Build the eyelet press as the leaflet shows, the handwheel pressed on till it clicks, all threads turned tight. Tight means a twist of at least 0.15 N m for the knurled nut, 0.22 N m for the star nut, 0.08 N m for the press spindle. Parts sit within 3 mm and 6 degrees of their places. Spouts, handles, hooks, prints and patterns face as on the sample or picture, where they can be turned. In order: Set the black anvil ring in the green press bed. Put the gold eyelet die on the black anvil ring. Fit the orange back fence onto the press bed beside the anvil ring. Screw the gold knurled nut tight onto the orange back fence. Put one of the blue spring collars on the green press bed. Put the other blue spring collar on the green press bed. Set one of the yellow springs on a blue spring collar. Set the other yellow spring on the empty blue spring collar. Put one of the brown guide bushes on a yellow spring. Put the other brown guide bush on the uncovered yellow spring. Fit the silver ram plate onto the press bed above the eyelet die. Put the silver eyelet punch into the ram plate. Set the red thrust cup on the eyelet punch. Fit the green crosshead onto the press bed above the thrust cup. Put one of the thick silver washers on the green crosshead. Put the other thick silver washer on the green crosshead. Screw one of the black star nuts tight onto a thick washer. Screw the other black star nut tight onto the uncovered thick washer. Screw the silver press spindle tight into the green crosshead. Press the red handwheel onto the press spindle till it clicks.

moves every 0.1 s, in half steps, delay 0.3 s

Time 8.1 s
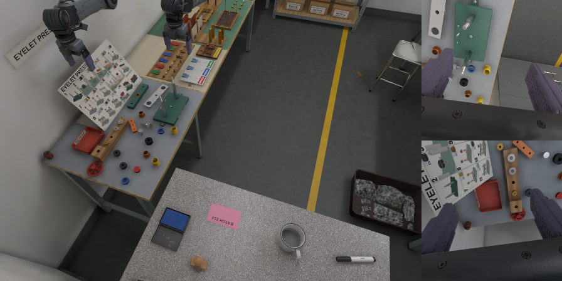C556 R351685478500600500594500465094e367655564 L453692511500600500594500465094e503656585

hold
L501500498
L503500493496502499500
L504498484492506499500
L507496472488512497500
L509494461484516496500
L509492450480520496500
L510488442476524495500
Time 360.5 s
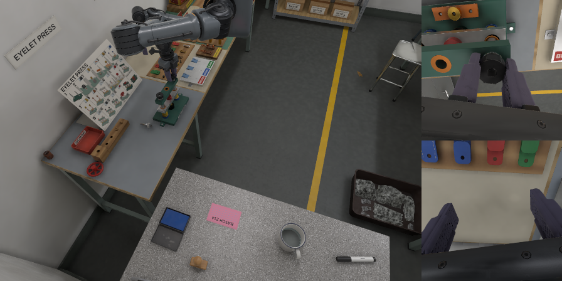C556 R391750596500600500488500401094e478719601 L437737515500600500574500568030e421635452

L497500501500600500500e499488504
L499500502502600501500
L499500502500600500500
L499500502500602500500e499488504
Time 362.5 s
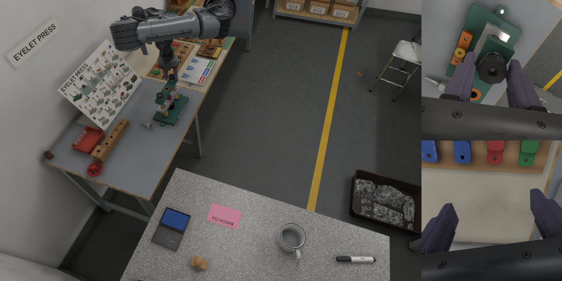C556 R391750596500600500488500401094e478719601 L437737515500600500599500513041e420633453

L500500500500400500500
L500500500500400500500
L500500500500400500500
L500500500500400500500e501504498
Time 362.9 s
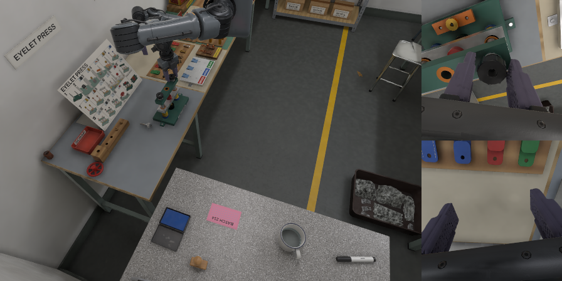C556 R391750596500600500488500401094e478719601 L437737515500600500563500578041e421635452

L500500500500400500500
L500500500500400500500
L500500500500400500500
L500500500500400500500e500502500
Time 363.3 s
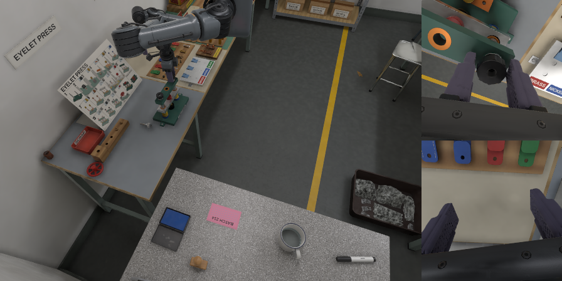C556 R391750596500600500488500401094e478719601 L437737515500600500491500600041e421637450

L500500500500400500500
L500500500498398499500
L502502501498400499500
L500500500500400500500
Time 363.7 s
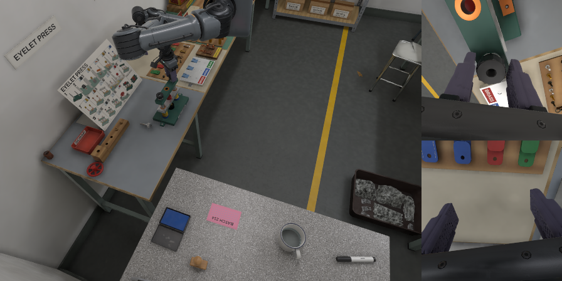C556 R391750596500600500488500401094e478719601 L437737515500600501424499565041e421638450

Re500502500 L500500500500404500484e501504496
L500500500500430500500
L500500500500460500500
L500500500500482500500
